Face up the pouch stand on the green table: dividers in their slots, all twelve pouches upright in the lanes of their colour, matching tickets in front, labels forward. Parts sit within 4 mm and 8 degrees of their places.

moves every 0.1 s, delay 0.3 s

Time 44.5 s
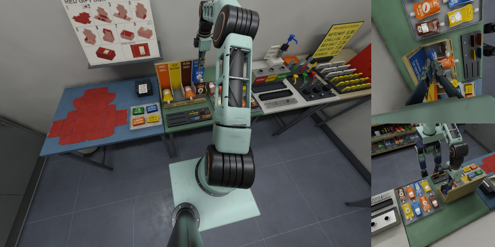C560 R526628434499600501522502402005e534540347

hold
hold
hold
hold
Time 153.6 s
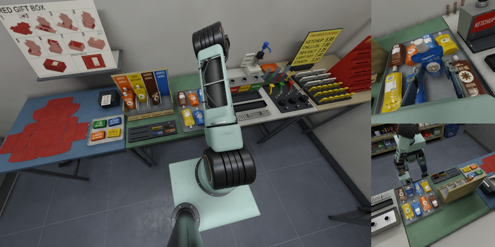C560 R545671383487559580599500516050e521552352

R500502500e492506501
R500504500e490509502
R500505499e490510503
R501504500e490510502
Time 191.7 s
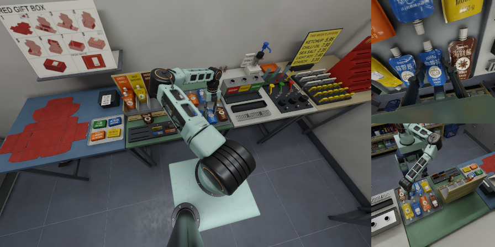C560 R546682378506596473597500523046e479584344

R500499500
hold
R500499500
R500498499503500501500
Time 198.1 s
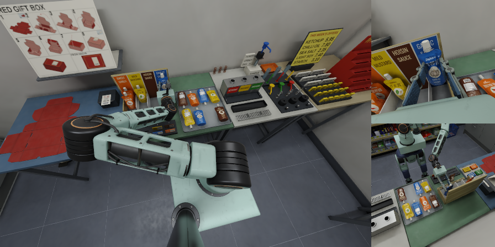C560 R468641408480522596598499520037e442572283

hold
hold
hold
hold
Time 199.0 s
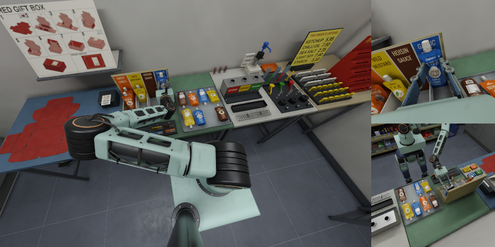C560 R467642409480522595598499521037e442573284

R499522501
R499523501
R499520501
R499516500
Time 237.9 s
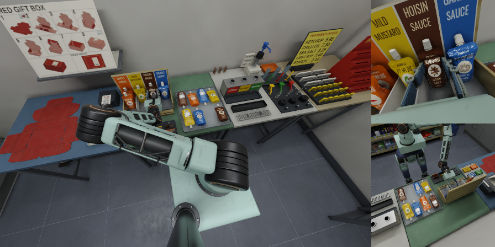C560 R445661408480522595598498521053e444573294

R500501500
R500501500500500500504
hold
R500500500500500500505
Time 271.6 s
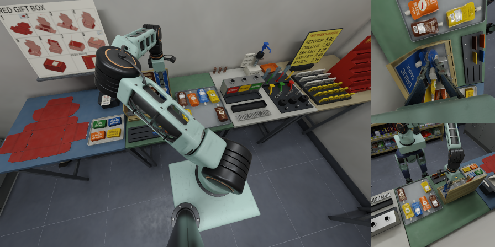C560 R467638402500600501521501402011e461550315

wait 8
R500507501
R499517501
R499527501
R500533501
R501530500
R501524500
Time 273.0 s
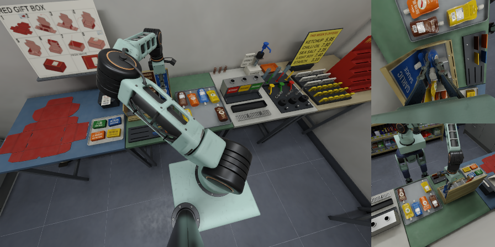C560 R467643403500600501521501402011e461552316

R500514500
R500509499500500500514
hold
R500500500
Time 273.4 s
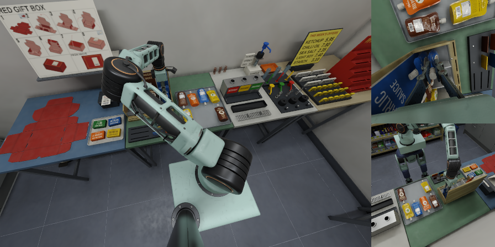C560 R467655403500600501521501402011e460558318

hold
R501500500
R506500502
R513500503
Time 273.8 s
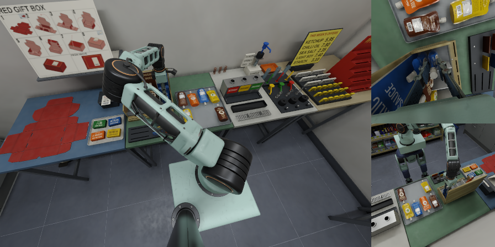C560 R467656403500600501521501402025e459559319

R517501504
R517498504
R511486502
R504472500
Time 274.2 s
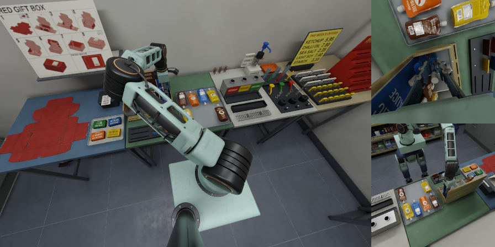C560 R471657404500600501521501402025e460559320

R501462499
R501458500500500500516
R504462501
R507472501500500500529e504491498
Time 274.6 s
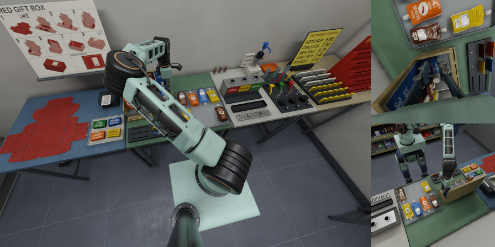C560 R474648404499600501521501402025e462555320

R508483502
R506490502
R504495501
R502498501
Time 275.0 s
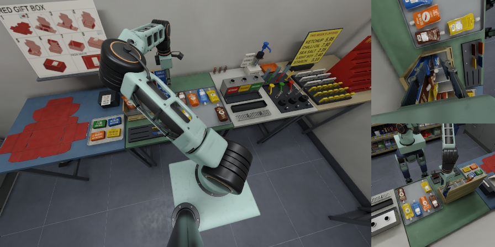C560 R477633405499600501521502402053e464548318

hold
hold
hold
hold
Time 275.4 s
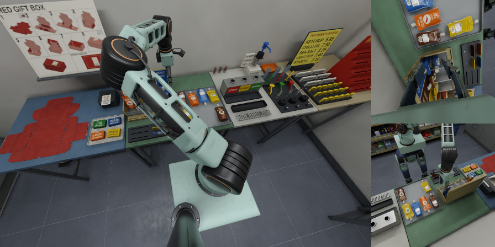C560 R478631405499600501521501402055e465546318

R505505492500507501503
R512511483501515502507
R520519472502526504500
R526526462503536506505
R530530457503540506500
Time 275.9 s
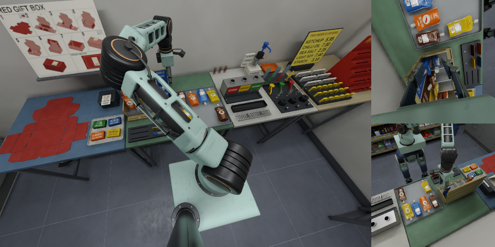C560 R479632404499600501517501401055e465546318

R531531456503541506506
R532531456503542506500e491499482
R532532454502543506505e491502486
R532532455502542506500e493504491
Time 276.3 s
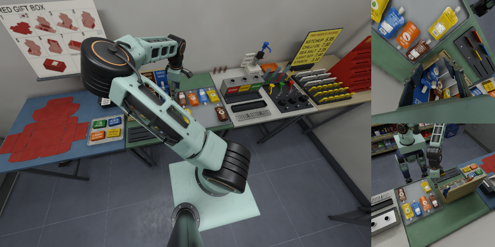C560 R490643389493599508468505406067e461542308

R530529458502538506500e495505496
R522521468502528504500
R513513481501517502500
R507508490500510501500
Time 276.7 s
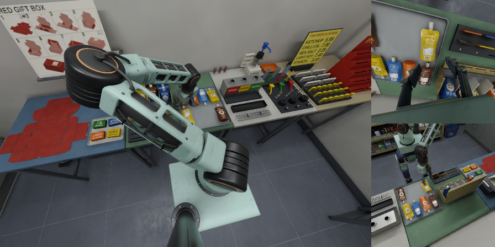C560 R503657369492598518417503444077e457543302

R503504496
R501501499499501500500
hold
R500500500500500500500
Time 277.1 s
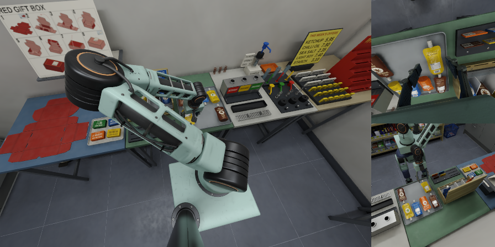C560 R510663359494597524404500473077e457544301

hold
hold
R498506504505500502500
R497513509511500503500e492520505
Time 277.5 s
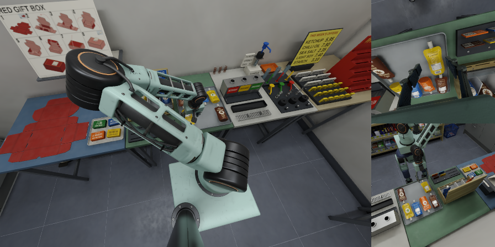C560 R511664359494597523403500474077e457544302

R496521513516500504500e485538507
R496526515518499505500e483552510
R499526510513499503500e488549510
R501525504507500502500e493537509
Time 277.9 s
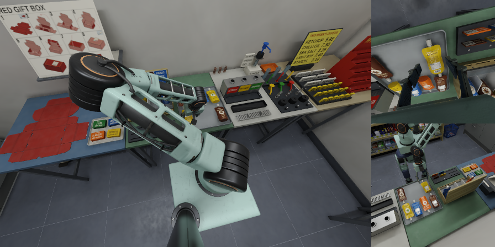C560 R510667361492595531403500474077e455548303

R500520500e497526506
R500514498
R500508497
R500504498500500500480
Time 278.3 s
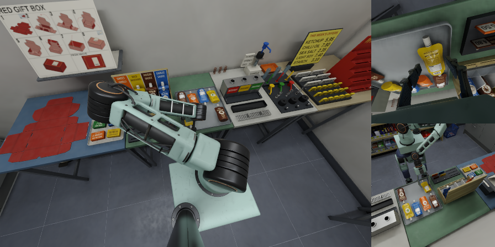C560 R509678365487587548404500474077e450567307

hold
hold
hold
hold
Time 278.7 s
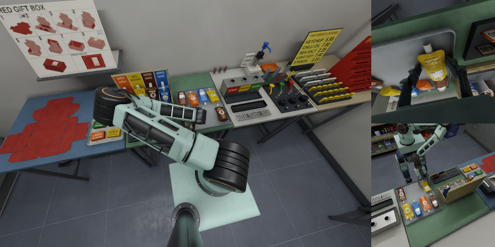C560 R509682364487586549403500474077e449572308

hold
R500500500500500500490
hold
R500499500500500500490
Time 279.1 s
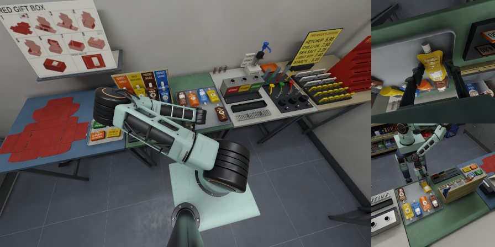C560 R509682364487586549404500474058e449572308

R500498500500500500490
R500498500
R500499500500500500496
R500499500499500499500
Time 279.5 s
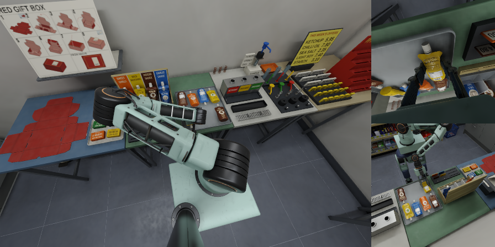C560 R509682364487586549404500474043e449572307

R500497501495500499500
R499494503490500498500
R498491503484500496500e514460506
R498487503480500495500e519456507
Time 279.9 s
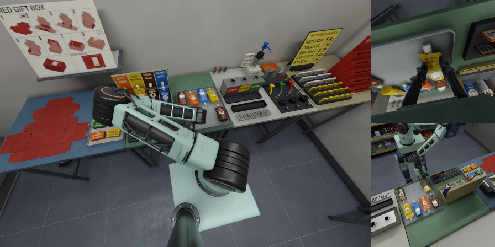C560 R509681364487587548404500474037e449571307

R501483497477500494500e521460508
R505482487476500493500e514475504
R507483476475499492500e504492501
R509484465473499492500e498504501
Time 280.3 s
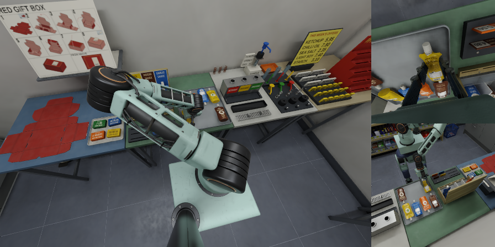C560 R508677365491596527404499474037e456555310

R508486466472500492500
R505488475472500493500
R501491491473500493500
R498493506473500493500
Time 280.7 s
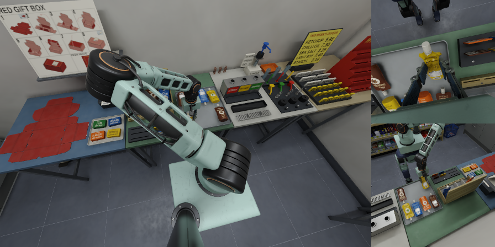C560 R511670356502599490404499473037e459550311

R496496516472500493500
R495499520473500493500
R495501520475500494500
R494503518478500495500
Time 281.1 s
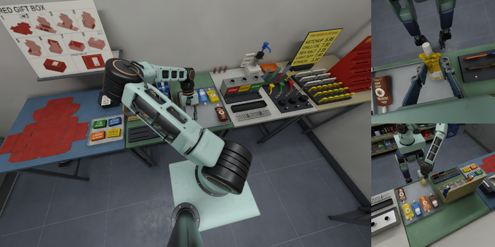C560 R511665352513587452403500474037e460561321

R496505512484500496500
R497505506491501498512
R498503502496501500500
R499502501499500501522
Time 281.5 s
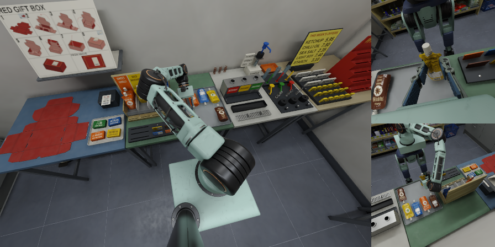C560 R509665360521560423403500474037e473583339

R500504500
R499506500501500501519
R499506500
R500504500500500500521
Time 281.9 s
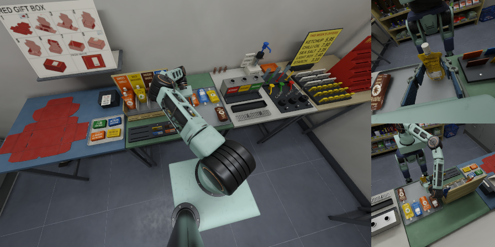C560 R509667362522552417403500474057e478590343

R500502500
hold
R500491500508500502500
R500477500519500505500
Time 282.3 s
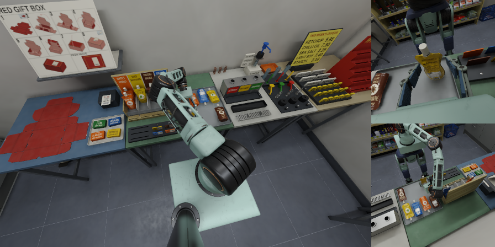C560 R509669362522552418403500474083e479591343

R499465498527499508500
R500460498530496511500
R501460498530490514500
R501464496527480516500
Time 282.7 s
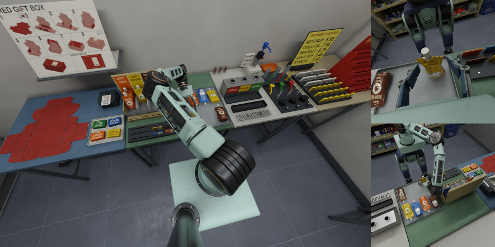C560 R509665362519564425403500474086e473580339

R501471496522469517489
R501479497516461515500
R501487498511456511476
R500492499508451509500
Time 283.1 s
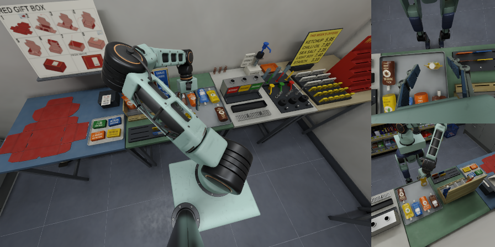C560 R509648361510592463409493458086e464546316

R500495499506451507479
R501496499506451506500
R501496498505456506485
R501497499504470504500
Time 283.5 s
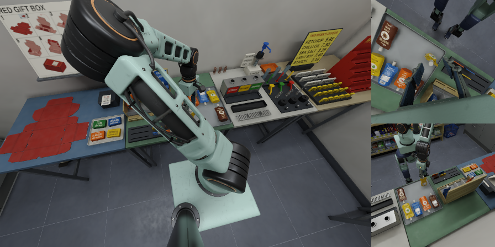C560 R509642359506599488457491410060e472524302

R500498500502483502500
R499499499501491501500
hold
hold
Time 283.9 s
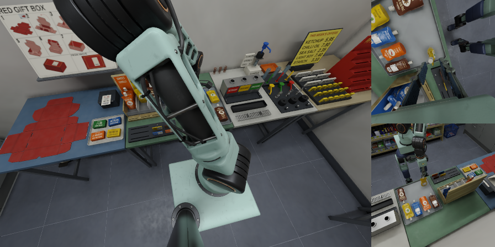C560 R510640359501600498518498402040e485513298

R500500501500500500500
hold
R500500500
hold
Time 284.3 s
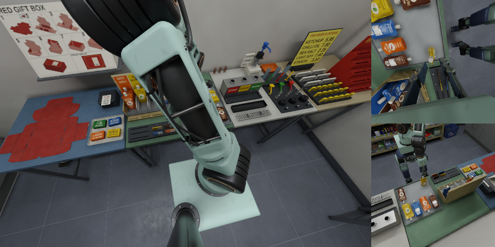C560 R509640359500600499526499404040e487512297

hold
R500504502
R501510503500501500500
R501519504
R500527504500501500500
